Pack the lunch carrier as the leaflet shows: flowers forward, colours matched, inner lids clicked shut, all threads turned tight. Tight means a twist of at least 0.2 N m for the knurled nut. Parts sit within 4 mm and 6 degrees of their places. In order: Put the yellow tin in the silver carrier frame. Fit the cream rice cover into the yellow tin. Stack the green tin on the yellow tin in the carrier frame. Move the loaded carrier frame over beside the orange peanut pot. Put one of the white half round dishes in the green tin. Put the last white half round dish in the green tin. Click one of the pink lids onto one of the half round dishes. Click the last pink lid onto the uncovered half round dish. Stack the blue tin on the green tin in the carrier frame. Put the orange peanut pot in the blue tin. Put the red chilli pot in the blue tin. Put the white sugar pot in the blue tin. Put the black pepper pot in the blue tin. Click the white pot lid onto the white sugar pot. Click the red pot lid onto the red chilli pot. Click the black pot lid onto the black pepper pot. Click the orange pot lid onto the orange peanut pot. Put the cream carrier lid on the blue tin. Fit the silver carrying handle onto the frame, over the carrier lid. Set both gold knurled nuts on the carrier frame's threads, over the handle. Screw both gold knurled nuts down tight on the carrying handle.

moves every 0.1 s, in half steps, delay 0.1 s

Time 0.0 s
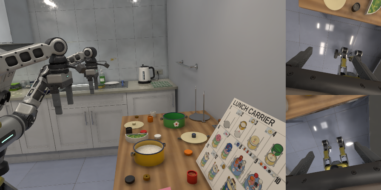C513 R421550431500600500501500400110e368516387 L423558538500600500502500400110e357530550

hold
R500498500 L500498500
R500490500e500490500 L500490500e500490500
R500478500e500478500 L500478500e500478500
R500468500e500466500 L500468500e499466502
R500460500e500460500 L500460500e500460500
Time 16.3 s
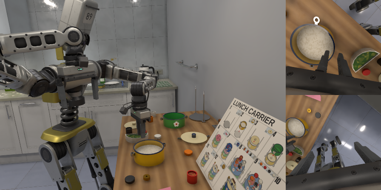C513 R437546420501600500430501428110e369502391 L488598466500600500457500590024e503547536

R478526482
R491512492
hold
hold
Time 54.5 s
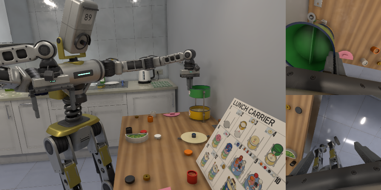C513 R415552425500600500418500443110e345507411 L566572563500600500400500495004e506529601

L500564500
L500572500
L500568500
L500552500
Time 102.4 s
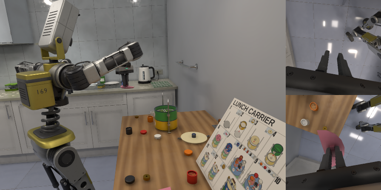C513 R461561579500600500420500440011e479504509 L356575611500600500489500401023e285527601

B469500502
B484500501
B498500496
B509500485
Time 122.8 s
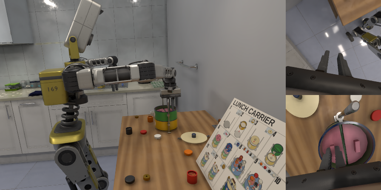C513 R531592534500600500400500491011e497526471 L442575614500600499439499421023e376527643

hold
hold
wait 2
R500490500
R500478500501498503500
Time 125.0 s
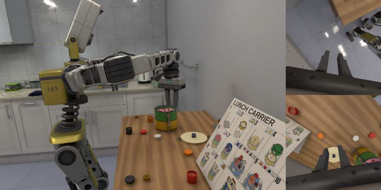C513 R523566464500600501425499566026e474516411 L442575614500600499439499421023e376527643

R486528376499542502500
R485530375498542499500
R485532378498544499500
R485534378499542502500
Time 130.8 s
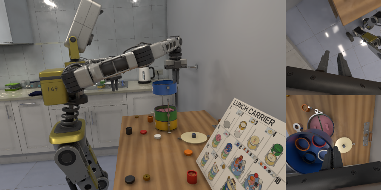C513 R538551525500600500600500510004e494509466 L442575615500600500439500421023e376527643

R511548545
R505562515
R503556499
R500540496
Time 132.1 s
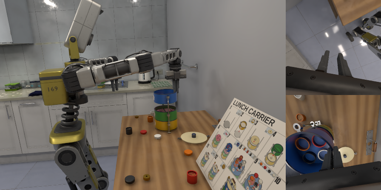C513 R540567534501600500600499509004e495517478 L442575615500600499439499421023e376527643

R498510499
R500508500
R500508500
R500508500
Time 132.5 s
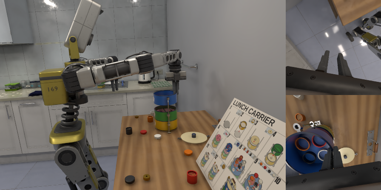C513 R539569534501600500600499509004e495518477 L442575615500600499439499421023e376527643

hold
hold
R498498499
hold
hold
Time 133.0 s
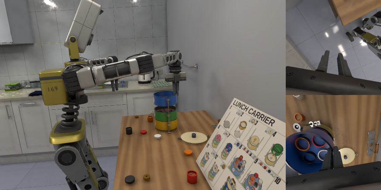C513 R539570534501600500600499509004e495518477 L442575615500600499439499421023e376527643

R500516500
R500532500
R498540499499502502500
R500536500
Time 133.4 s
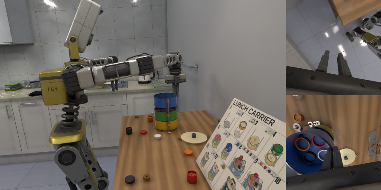C513 R539573534501600500600499509004e495520477 L442575615500600499439499421023e376527643

R500522500
R498508499500500500518
hold
hold
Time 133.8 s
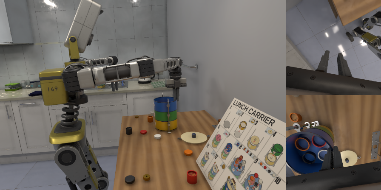C513 R539578534500600500600500508008e496522477 L442575614500600499439499421023e376527643

hold
R500498500 L501500498
R500484500 L511502490
R500468500 L524508479500502500506
R495450493500498500500 L546514460
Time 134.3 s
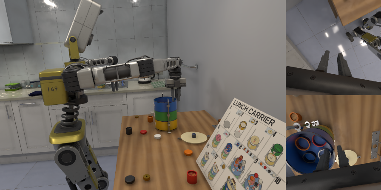C513 R539576534501600499600499508022e495521477 L444576613500600499439500421023e380527644

R486434480500494500500 L568520440500504500507
R466432450502486501500 L584526424500506500500
R446442422502476501500 L592532417500506500507
R434454403500470500500e489468376 L595534412500504500500
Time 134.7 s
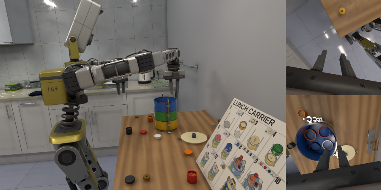C513 R534563527501600500599499516022e495513462 L459581600499600500436499423044e409532646

R428464398499468502500 L595534412501504498507e638524462
R423472395499468502500 L596538415499506497500e628518447
R422478392499466502500 L595540416499506497507e614520439
R423484390499466502500 L594544418500506500500
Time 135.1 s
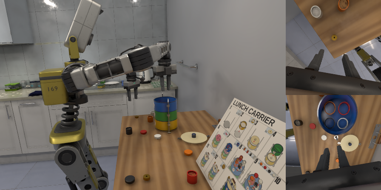C513 R520556507502600500593498536022e491510441 L477588583499600500433500425051e431536638

R425488391499466502500 L591548419500506500500
R424490393499466502500 L579554428
R424492393499466502500 L563556444499502497500
R427494402499470502500 L540546468
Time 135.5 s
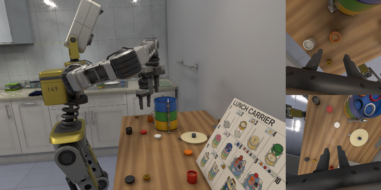C513 R502553481502600501579498561022e474514412 L498600564499600500431499428058e454543618

R438496415498476503500 L519534488499500497503
R456498440498486503500 L507520500
R473500463 L502508504
R487500483
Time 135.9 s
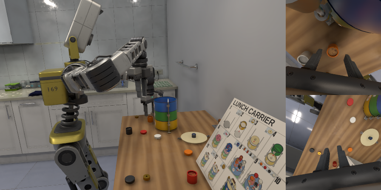C513 R490552465501600501570499572022e462518401 L502606561500600500430500428061e456546616

hold
hold
hold
hold
L500504500
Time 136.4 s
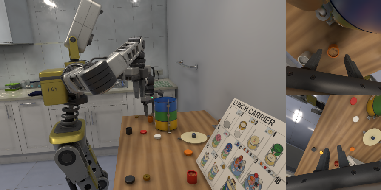C513 R489552464501600500570500572022e461519401 L502606561500600500430500428061e455546616

L498510499
L497518501
L500522500502502501500
L500520500
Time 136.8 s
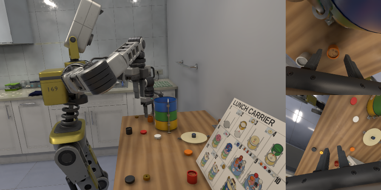C513 R489552464500600500570500571022e461519401 L502609561500600500430500428061e455547616

L500516500500500500487
L500510500
hold
hold
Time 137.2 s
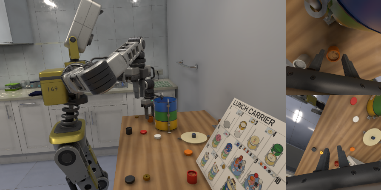C513 R489552464500600500570500571022e461519401 L502612561500600500430500429048e455548615

L500500500500500500477
hold
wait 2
L500498500
L500488500
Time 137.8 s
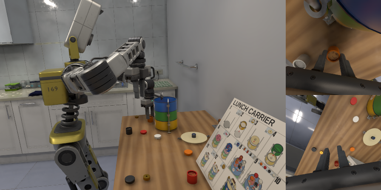C513 R489552464500600500570500571022e461519401 L502612561500600500430500429034e455548615

L500472500
L500446500
L500420500
L500398500e508448507
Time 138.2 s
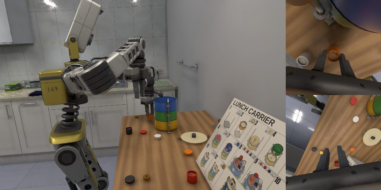C513 R489552464500600500570500571022e461519401 L502606561500600500430500429034e455546616

L501384498e511440502
L506380490e514442492
L513384478500498500500e525440473
L529396459500494500500
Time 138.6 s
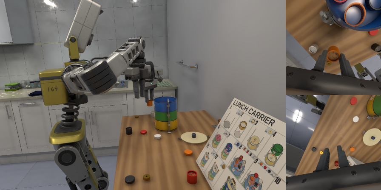C513 R489552464500600500570500571022e461519401 L503578560500600500430500428034e459531615

L540414440500494500500
L548444426500492500500
L550474423500492500500
L540504440
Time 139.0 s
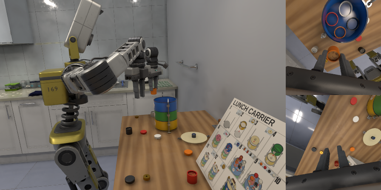C513 R489552464500600500570500571022e461519401 L510563548500600500434500425034e466524603

L526528464499498497500
L514550485498498499500
L505560496
L500552500
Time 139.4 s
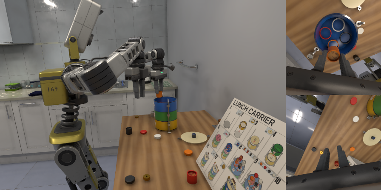C513 R489552464501600500570500572022e461519401 L516569539500600500436500423034e470528592

L500536500
L500518500
hold
hold
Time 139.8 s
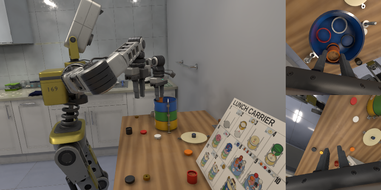C513 R489552464500600500570500571022e461519401 L516576539500600500436500423034e469530593

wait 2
L502500501
L502504501
L502508501
L500510500
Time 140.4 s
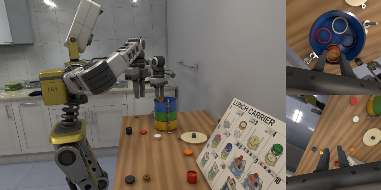C513 R489552464500600500570500571022e461519401 L516576539500600500436500423034e469530593

L500510500
L500510500
L500508500
L500508500
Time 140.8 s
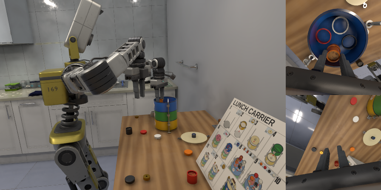C513 R489552464500600500570500571022e461519401 L517579539500600500436500423034e469532593

L500510500
L500510500
L500510500e499500502
L500508500e498498503
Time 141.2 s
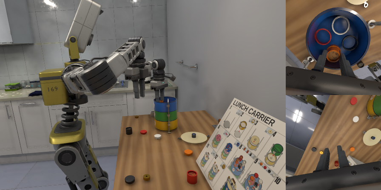C513 R489552464500600500570500571022e461519401 L517581539500600500436500423034e469533593

hold
hold
hold
L500502500500500500510
L500502500500500500509
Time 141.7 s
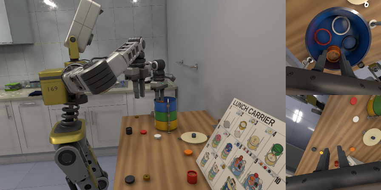C513 R489552464500600500570500571022e461518401 L517581539500600500436500423034e469532593

hold
hold
R506504494 L500492500
R512512484500498500500 L500480500
R524528467500496500507 L500460500
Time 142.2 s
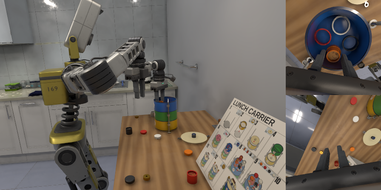C513 R489552463501600500570500571022e461519400 L516581539500600500436500423043e469532593

R539546449500492500500 L498434499
R553562433500488500513 L489418510
R561572420501488498500 L475414527500498500500e487450530
R565576415501488498507 L456422548500494500500e474442557
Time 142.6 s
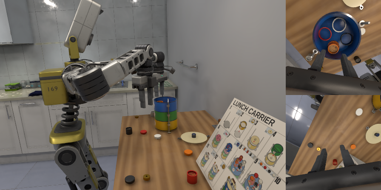C513 R497561453500600500566500575036e455523397 L516568540500600500436500423043e469526594

R566578414498486499500 L437436565500492500500e458444580
R565580415498486499507 L426452579502492501500e445450591
R565582415499488497500 L419466587501490503500e434464593
R566582414499488497507 L416478588499490502500e425482593
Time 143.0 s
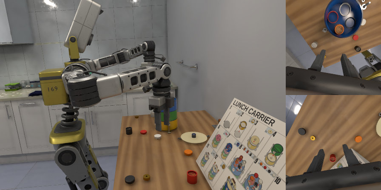C513 R511579435500600501558500581050e451527395 L503554553501600500440501420043e461514610

R565582415499486497500 L415486590499490502500
R560580424499488497500 L414492591501490503500
R553576433498492499500 L414496591501490503500
R540562451e536504518 L414500589502490501500
